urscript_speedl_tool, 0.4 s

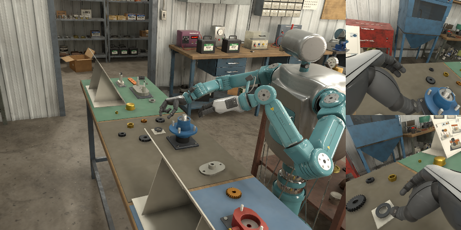R -6 589 1337, -39 64 -66, -86 -1 50, 18, tips 15 24 125, 16 70 125, 6 44 75. L 171 423 1017, -34 64 69, 90 0 44, 70, tips 15 -4 125, 21 -90 126, 4 -90 125. Base. Camera 657, 2 40 92, 100 -6 0

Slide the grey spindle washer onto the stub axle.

speedl(in_tool([0.002, 0.001, 0.122, -0.01, 0.03, -0.01]), a=5) # right
rq_move(208) # right
set_thumb([0.000, 0.000, 0.000]) # right
set_index([0.000, 0.000, 0.000]) # right
set_middle([0.000, 0.000, 0.000]) # right
speedl(in_tool([0.000, 0.000, 0.000, 0.00, 0.00, 0.00]), a=5) # left
rq_move(67) # left
set_thumb([0.000, 0.000, 0.000]) # left
set_index([0.000, 0.000, 0.000]) # left
set_middle([0.000, 0.000, 0.000]) # left
set_base([0.000, 0.000, 0.000])
